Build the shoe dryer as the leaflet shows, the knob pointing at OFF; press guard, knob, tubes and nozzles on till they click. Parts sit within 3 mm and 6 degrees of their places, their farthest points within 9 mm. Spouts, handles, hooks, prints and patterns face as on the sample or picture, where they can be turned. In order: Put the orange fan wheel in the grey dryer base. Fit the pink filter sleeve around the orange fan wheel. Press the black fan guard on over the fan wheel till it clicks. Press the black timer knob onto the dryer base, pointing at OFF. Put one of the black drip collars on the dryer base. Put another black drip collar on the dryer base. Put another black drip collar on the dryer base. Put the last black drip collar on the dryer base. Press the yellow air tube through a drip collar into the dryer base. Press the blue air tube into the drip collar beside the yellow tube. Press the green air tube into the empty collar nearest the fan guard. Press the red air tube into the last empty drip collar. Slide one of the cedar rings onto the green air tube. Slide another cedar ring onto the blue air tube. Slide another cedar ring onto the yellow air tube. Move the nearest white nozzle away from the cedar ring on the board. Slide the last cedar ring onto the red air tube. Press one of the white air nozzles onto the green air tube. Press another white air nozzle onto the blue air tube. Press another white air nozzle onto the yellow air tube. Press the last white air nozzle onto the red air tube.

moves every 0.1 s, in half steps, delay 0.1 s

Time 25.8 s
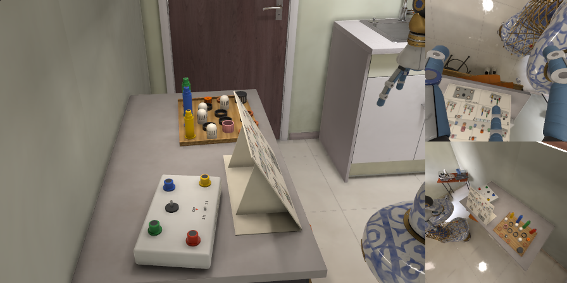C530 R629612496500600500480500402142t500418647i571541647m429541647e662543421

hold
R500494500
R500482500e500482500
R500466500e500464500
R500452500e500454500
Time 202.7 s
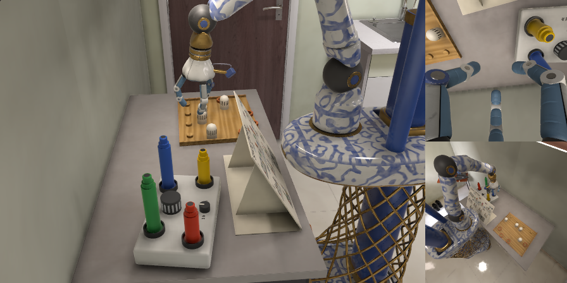C530 R484620511489599507438498422056t500464646i531518646m469518647e565523510

R525504609500500496500
R528504605500500496500
R529504605498500496500
R534504605
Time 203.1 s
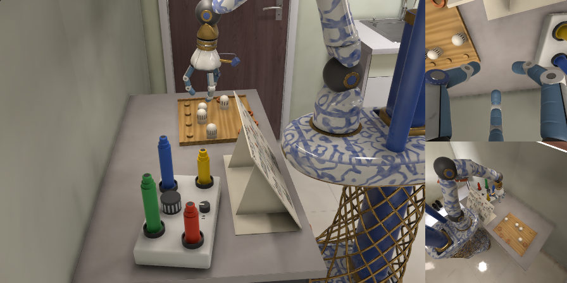C530 R490621534491599505438499422056t500464646i531518646m469518647e567522516

R538504603499500498500
R541504602498500496500
R543504601
R548504602500500496500
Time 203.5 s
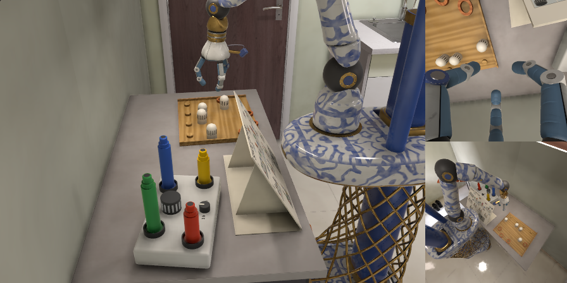C530 R498622556493600503438498422056t500464646i531518646m469518647e567522521

R551506598500500496500
R552508597498500496500
R554510595498500496500e480508525
R553518593498500496500
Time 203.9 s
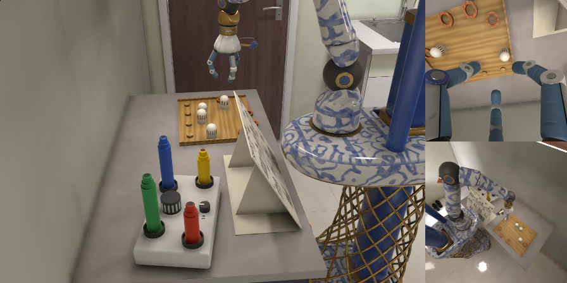C530 R508623577495600502438498422056t500464646i531518646m469518647e566522527

R550526592
R550538592500500496500
R548546586500500496500
R543560580498500496500
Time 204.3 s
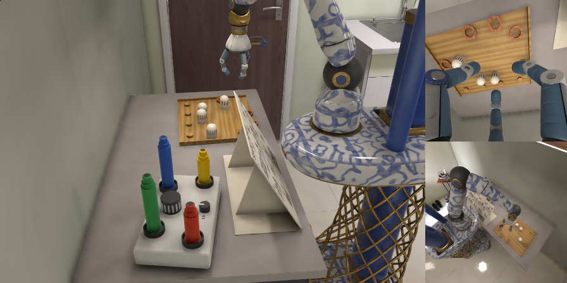C530 R519630597498600501438499421056t500464646i531518646m469518647e560526535

R539572570
R535584559
R528592549502500499500
R519598536
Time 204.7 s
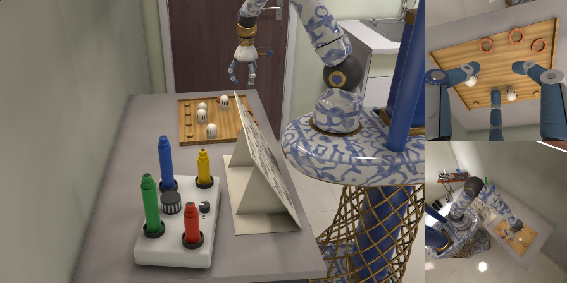C530 R527646611499600499438499422056t500464646i531518646m469518647e552534549

R512602525e467554552
R508598514500502500500
R503586507
R501564502502500499500
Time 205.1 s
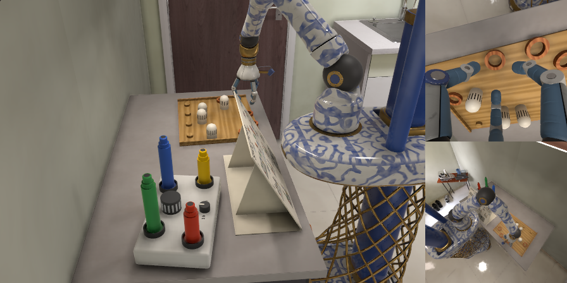C530 R530667616499600499437499422056t500464646i531518646m469518647e546545561

R500540500
R499518498
hold
R500500500
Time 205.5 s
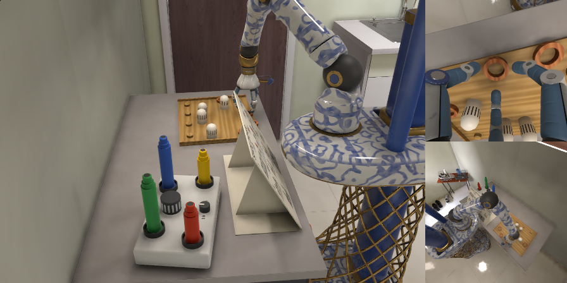C530 R530675617500600499438499422056t500464646i531518646m469518647e544551565

hold
R500500500
R500506500
R500514500
R498522501
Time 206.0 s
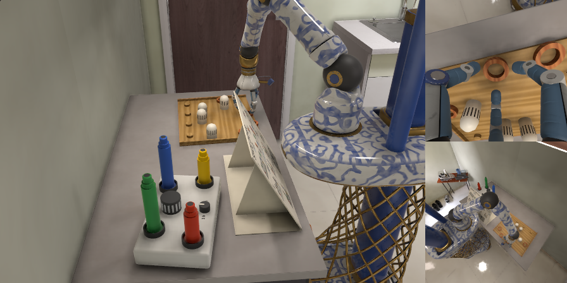C530 R530676617500600499438499422056t500464646i531518646m469518647e544551565

R500524500501500502500
R500520500
R500514500
hold
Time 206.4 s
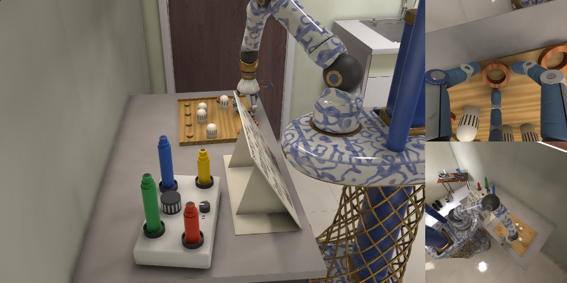C530 R530680617499600500438499422056t500464646i531518646m469518647e543554568

hold
hold
Rt500504500i496498500m504498500
hold
Ri496498500m504498500
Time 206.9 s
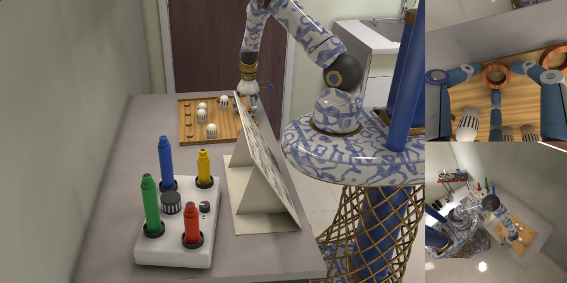C530 R530681617499600500438499422053t500466646i530517646m470517647e543554568

Rt500504500i496498500m504498500
Rt500504500i496498500m504498500
Ri496497500m504498500
Rt500499500i499499500m501499500
Rt500504499i494496498m506496498
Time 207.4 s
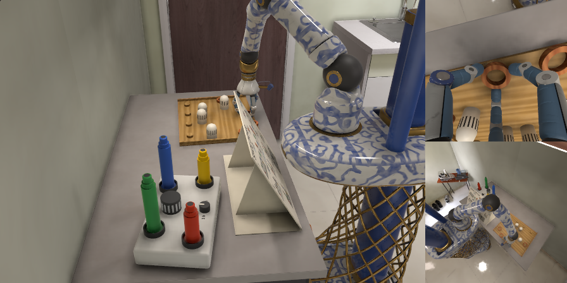C530 R530681617499600500438499422044t500470646i526515647m474515647e543554568

Rt500508497i489494495m511493495
Rt500511496i486492494m514492494
R500492500
R500478500
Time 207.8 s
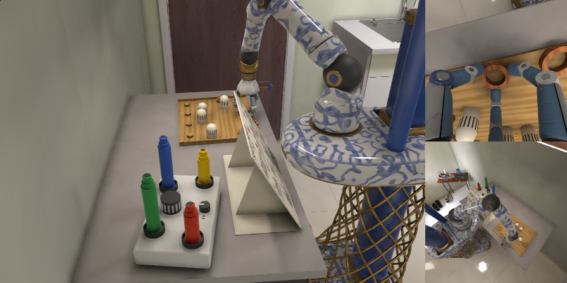C530 R530681617499600500438499422042t500471646i525514646m475514646e543554568

R499454498
R498428496
R496410491e514450454
R492398486
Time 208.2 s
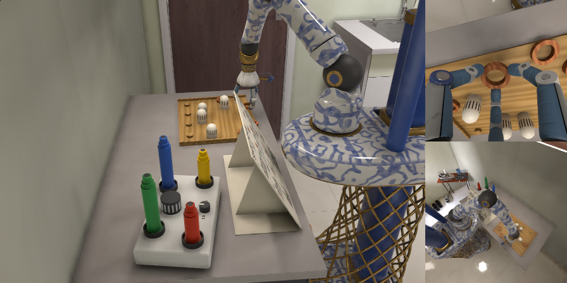C530 R529669616499600500438499422041t500471646i525514646m475514646e545548564

R487394477
R484394470
R480400461
R473408450
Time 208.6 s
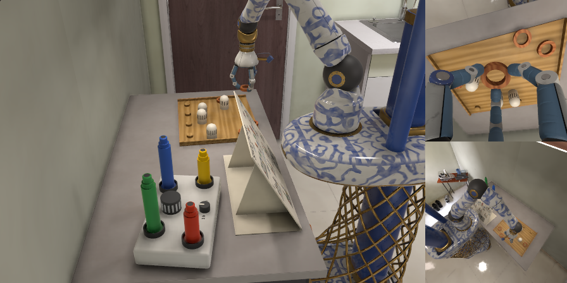C530 R527647611499600500438499422041t500471646i525514646m475514646e550536551

R466416438497500499500
R461426430
R456440423
R450452414498498501500
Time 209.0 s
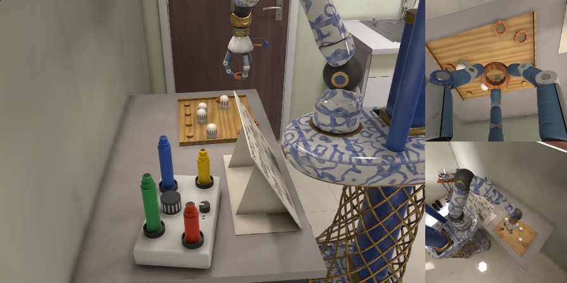C530 R519630597499600500438499422041t500471646i525514646m475514646e557528539

R448464409
R449474406
R448484404498500501500
R448490403
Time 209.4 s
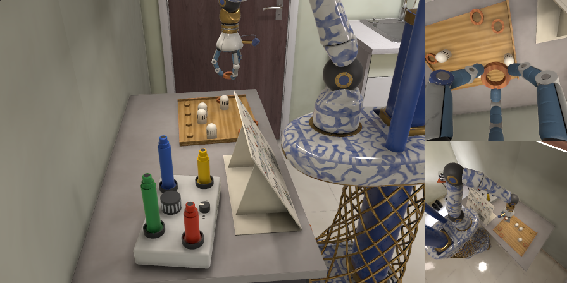C530 R509623578499600500438499421041t500471646i525514646m475514646e563524529

R448494403
R448496403
R450496404
R453496400
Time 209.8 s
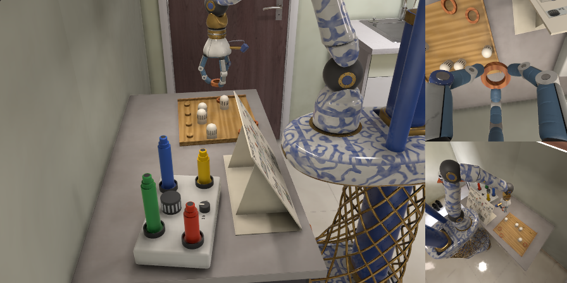C530 R498621556499600499438499421041t500471646i525514646m475514646e564523523

R455496400e490504470
R455494400496500502500e487506468
R457494399
R459496398
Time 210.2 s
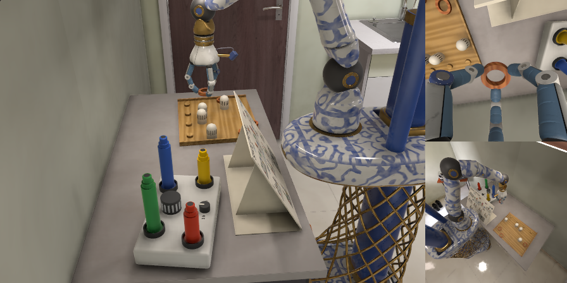C530 R489620535499600498438498421041t500471646i525514646m475514646e561523517

R459496400499498503500
R460494395
R464496396
R464496396
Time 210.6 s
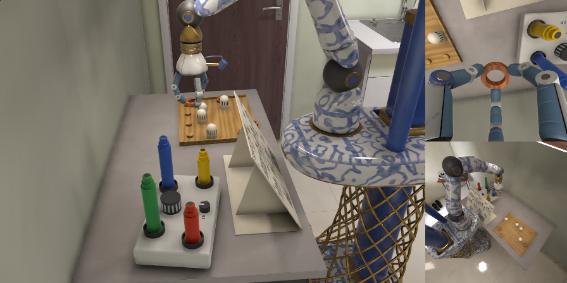C530 R480619513498600498439497421041t500471646i525514646m475514646e558525511

R467496397
R468494394
R470494394
R471496395
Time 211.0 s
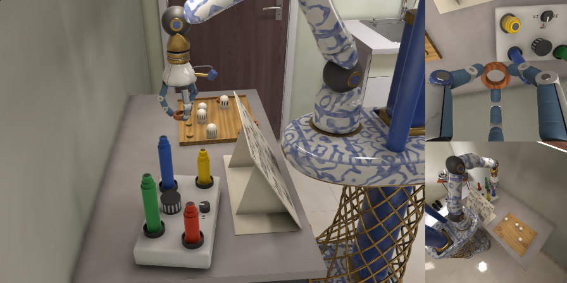C530 R473618490498600498439498421041t500471646i525514646m475514646e552529503

R472496395
R472496395
R472498395
R472500393e470546447
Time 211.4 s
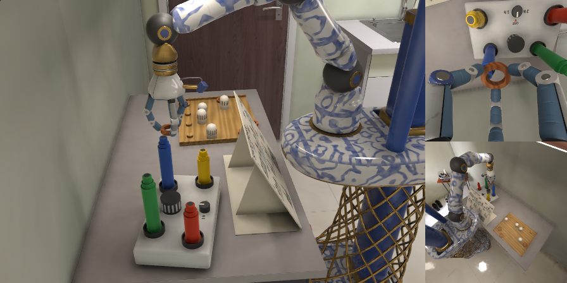C530 R468618467498600498439498421041t500471646i525514646m475514646e545536494

R472502395e469552446
R472504393497498503500e466560447
R472506399
R475512407498500501500
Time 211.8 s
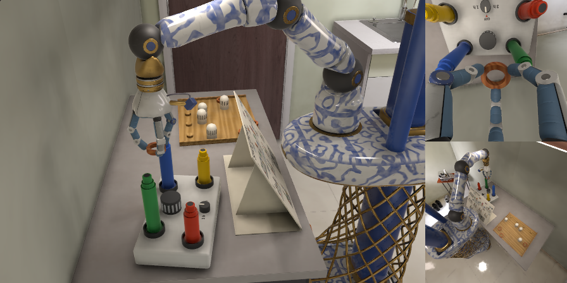C530 R462618445498600498440497420041t500471646i525514646m475514646e538547483

R481518428m513494495
R489520457
R495514483
R498508494
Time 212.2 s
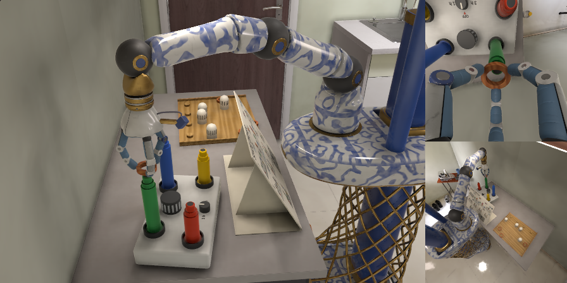C530 R459622432498600498439497420041t500471646i525514646m475514646e531563475

hold
hold
hold
hold
R501506502501500502500
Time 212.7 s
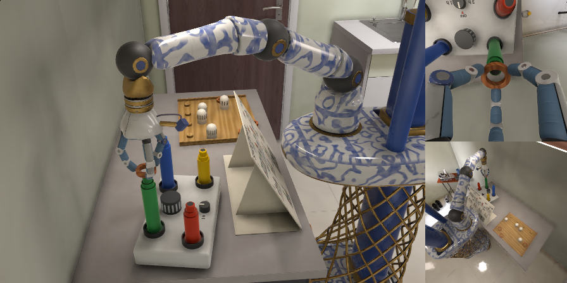C530 R459623432498600497440496420041t500471646i525514646m475514646e530563475

R499512503
R498516501
R498520501
R500526500
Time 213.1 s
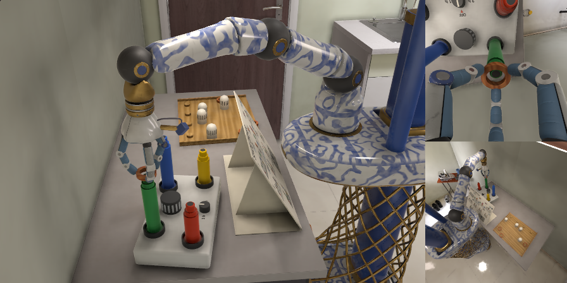C530 R459626432497600498439496420041t500471646i525514646m475514646e531563475

R502530499
R500526500
R500518500
hold
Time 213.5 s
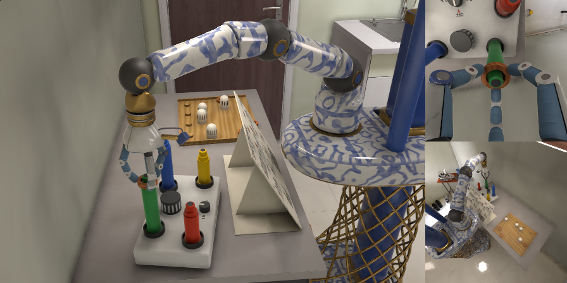C530 R459631432497600498439496420041t500471646i525514646m475514646e531563474

hold
R501500502
hold
hold
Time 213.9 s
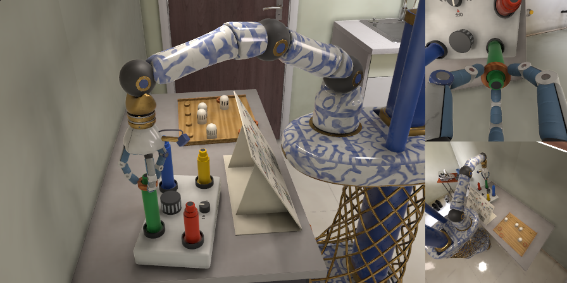C530 R459632432497600498439496420041t500471646i525514646m475514646e531563474

Rt500507498i490494497m510495497
Rt500502499i497498499m503498499
Rt500499500i501500500m499500500
Rt500499500i501501500m499501500
Rt500498500i501501500m499501500
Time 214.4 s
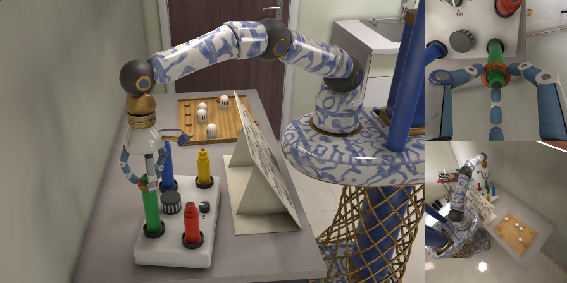C530 R459632432497600498439496421043t500470646i526515646m474515646e531563474

Rt500498500i502501500m498501500
Rt500495500i505503500m496502500
Rm496502500
Rt500497501
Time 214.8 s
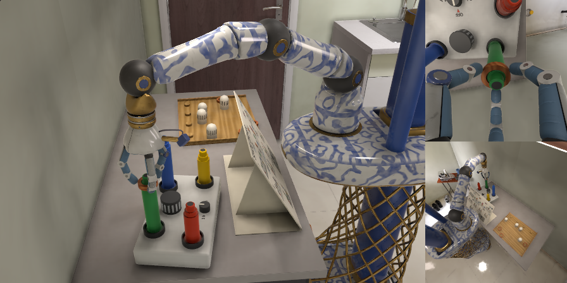C530 R459632432497600498439496421049t500467646i528516647m472516647e531563474

Rt500498501m498501500
R500496500
R500484500
R501470502
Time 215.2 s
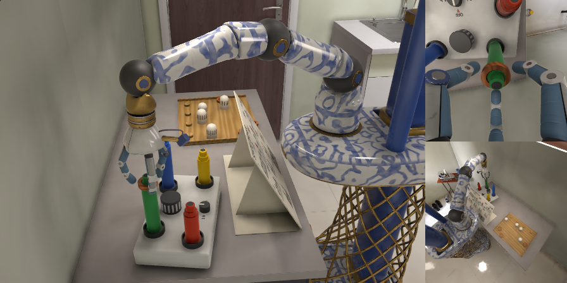C530 R459632432497600498439496420056t500464647i531518647m469518647e531563474

R500448515
R499436535
R498440564
R498454585
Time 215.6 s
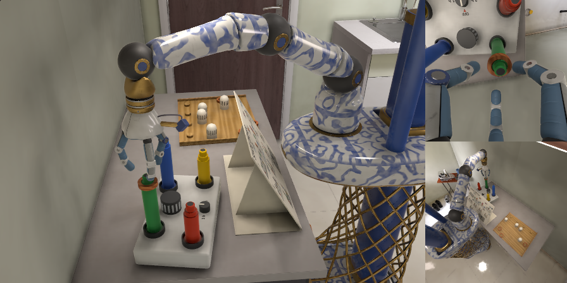C530 R459622435497600497439496421057t500464647i531518647m469518647e532559477

R497472600
R500488606502502499500
R498500607
R499508608
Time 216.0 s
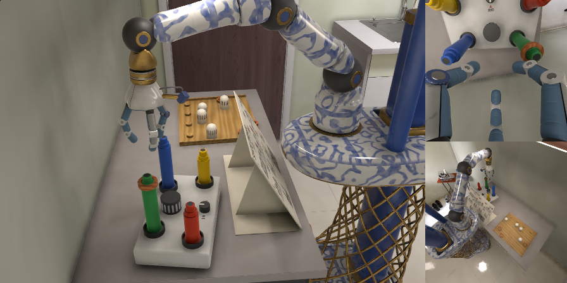C530 R458616455497600497439496421057t500464647i531518647m469518647e536547487

R497514609501502497500
R498516607e504482535
R498520607502502499500e505484533
R502522605
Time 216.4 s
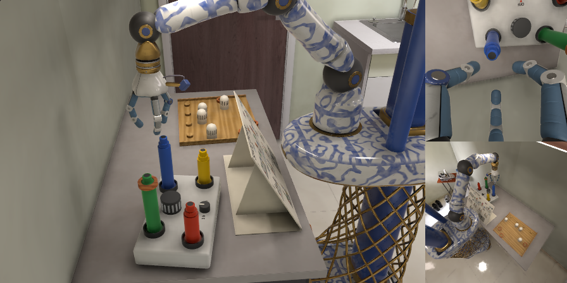C530 R457618478497600498438497422057t500464647i531518647m469518647e537541496

R505522604500502500500
R510522604
R518522603502502499500
R522524603
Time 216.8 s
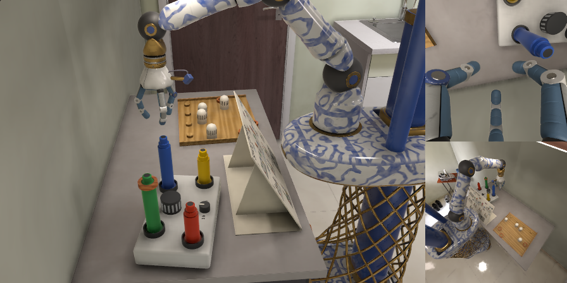C530 R458623500497600497437496422057t500464647i531518647m469518647e538538504

R528524601502502499500
R534524600
R542524597501502497500
R546522593
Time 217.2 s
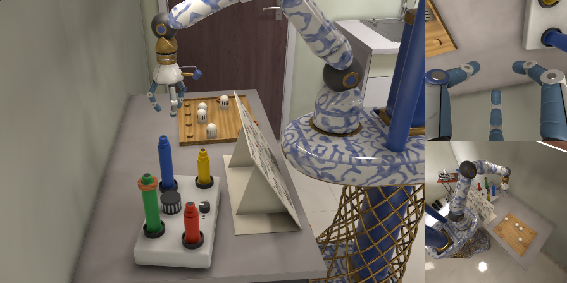C530 R463629522497600498436497423057t500464647i531518647m469518647e540535513

R552524591502502499500
R558524589
R564524584500504500500
R566522579e520488522
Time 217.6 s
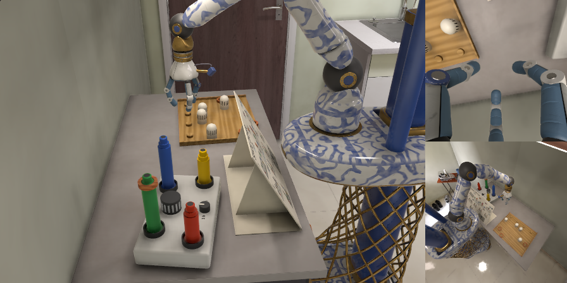C530 R474634542498600499435498424057t500464647i531518647m469518647e544533520

R571522575501502497500
R577522572
R580524569501502497500
R583524568
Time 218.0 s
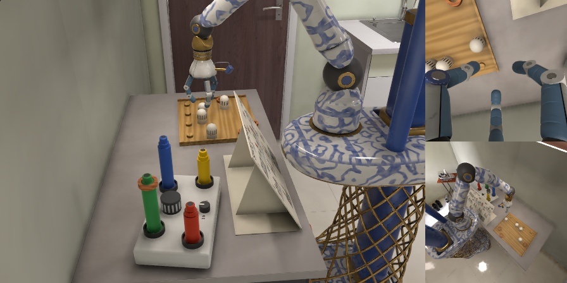C530 R489639558498600499434498425057t500464647i531518647m469518647e549530526

R582524564
R581528562502502499500
R581532562
R579536563501502497500
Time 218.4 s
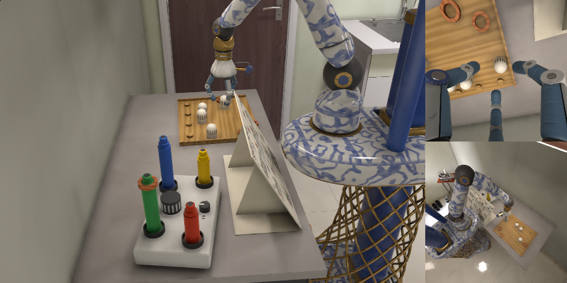C530 R506644572498600499433498426057t500464647i531518647m469518647e553528532

R577544562
R573552557
R569562552
R560570547502502499500
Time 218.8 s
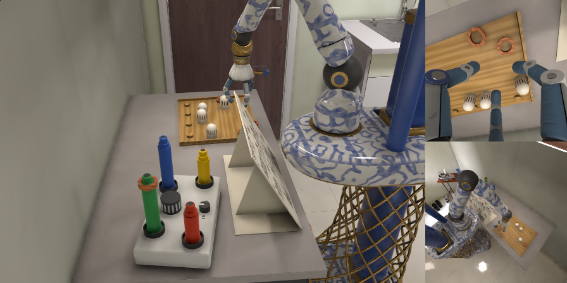C530 R523654586499600499432499426057t500464647i531518647m469518647e554530541

R544576534
R528574521
R515556509
R506536504
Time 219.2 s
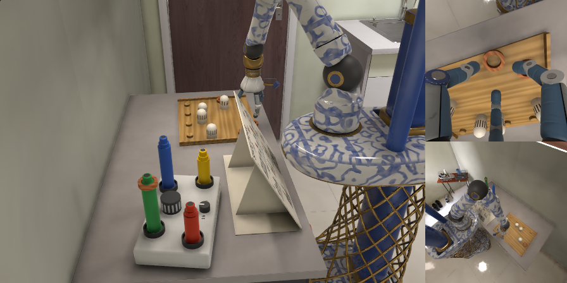C530 R533670593499600499432499427057t500464647i531518647m469518647e551538554

R500518500
hold
hold
hold
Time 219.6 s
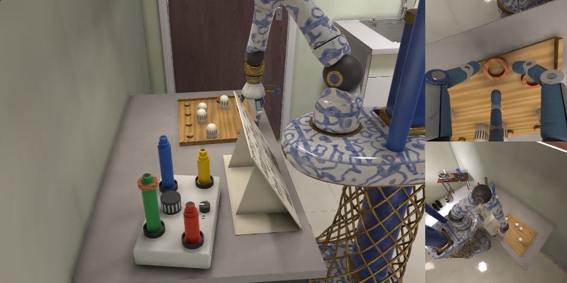C530 R533675594499600500432499427057t500464647i531518647m469518647e549541558

R500512500
R500526500e486520512
R500530500
R500524500
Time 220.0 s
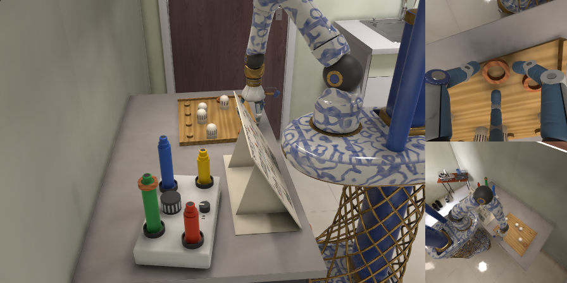C530 R533678594499600500432499427057t500464647i531518647m469518647e548542559

R500512500
R500504500
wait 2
Rt500503500i498499500m502499500
Rt500506500i496497500m504498500
hold
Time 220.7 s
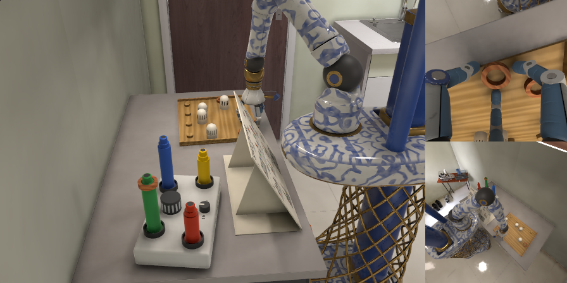C530 R533681594499600500432499427056t500464647i531518647m469518647e547545561

Rt500506500i496497500m504498500
Rt500505500i496498500m504497500
Rt500505500i496498500m504497500
Rt500502499i498499499m501499499
